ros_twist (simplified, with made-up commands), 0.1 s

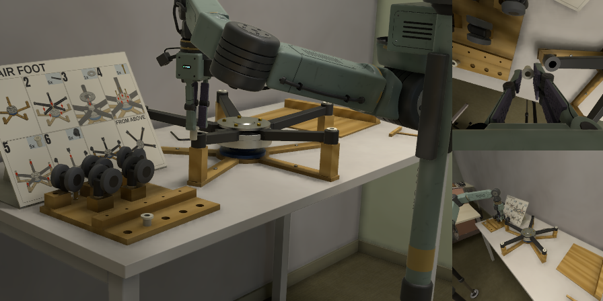R 652 124 160, -1 1 -100, 33 -94 -1, 22. Base. Camera -387 1250 513, 62 -74 -26, -76 -65 3

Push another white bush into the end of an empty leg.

twist: {linear: {x: 0.079, y: -0.140, z: 0.041}, angular: {x: 0.00, y: 0.00, z: 0.00}}
gripper: {position: 0.000}
cmd_vel: {linear: {x: 0.000, y: 0.000}, angular: {z: 0.00}}
